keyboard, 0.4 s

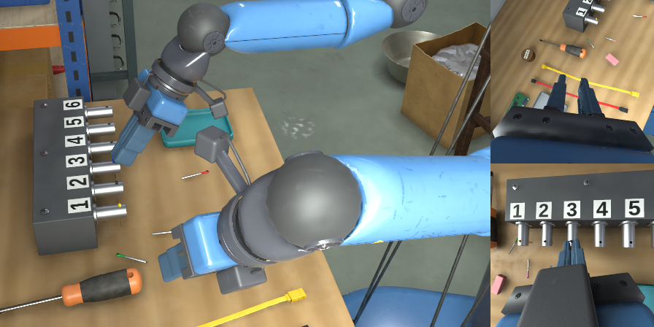R -157 647 829, -53 82 -23, -39 0 92, 4. L -43 537 506, -50 77 41, 82 26 51, 24. Camera 710, 2 62 78, 100 -4 0

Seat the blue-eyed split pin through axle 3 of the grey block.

R> i1 l3 z12
